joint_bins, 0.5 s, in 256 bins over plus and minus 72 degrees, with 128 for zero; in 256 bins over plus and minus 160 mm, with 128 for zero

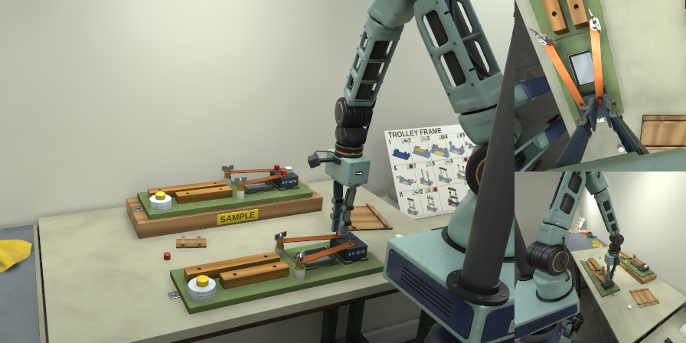R joints -38 26 -29 132 27 28 76, 372 72 86, 0 0 -100, 100 0 0, 15. Torso joints 375. Base. Camera -541 730 627, 85 -40 -35, -41 -91 4

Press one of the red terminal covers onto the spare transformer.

127 127 127 128 127 129 129 16 128 128 128 128
